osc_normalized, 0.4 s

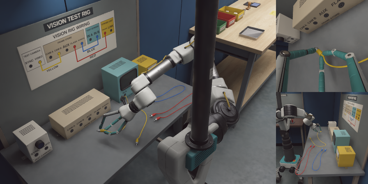R 520 37 69, 47 54 -70, -45 -53 -72, 16, tips 0 -27 199, 8 3 198, -8 4 198. Base. Camera -301 506 1010, 61 -51 -60, -66 -75 -2

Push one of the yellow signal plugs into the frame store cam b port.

[0.174, 0.162, 0.006, 0.012, -0.002, -0.678, 0.80, 0.000, 0.000, 0.000, 0.000, 0.000, 0.000, 0.000, 0.000, 0.000, 0.000, 0.002, 0.000]
